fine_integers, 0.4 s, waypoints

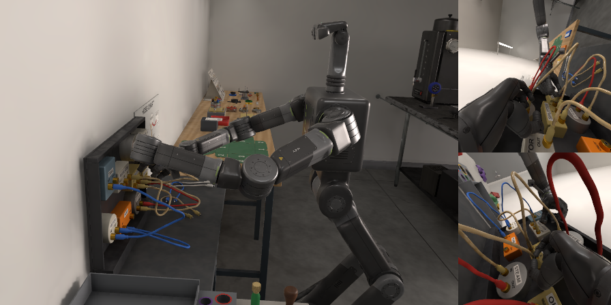R 611 123 988, 61 52 -60, -1 76 65, 0, tips 18 37 106, 19 55 108, 6 45 62, -10 43 56, -22 42 51. L 606 215 1084, 49 -52 -70, 36 85 -38, 13, tips 18 -27 106, 17 -67 107, 6 -43 75, -10 -41 66, -22 -39 59. Base. Camera 317 1442 1513, 2 -96 -29, -100 -4 4
61112,12349,98845,2802,23579,8669,0,1798,3700,10607,1865,5487,10824,620,4509,6231,-1010,4273,5563,-2179,4159,5084,60575,21517,108359,3158,24292,-6577,1294,1754,-2711,10649,1743,-6699,10749,607,-4310,7456,-987,-4058,6638,-2159,-3935,5950,0,0,0

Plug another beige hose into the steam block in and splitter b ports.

61416,12212,99007,2836,23546,8641,0,1990,5286,9704,2168,3991,9820,620,4513,6227,-1020,4281,5554,-2123,4128,5114,60600,21500,108348,3157,24299,-6574,1283,1744,-2644,10644,1732,-6716,10744,606,-4329,7402,-989,-4061,6653,-2142,-3935,5952,5,-3,-1
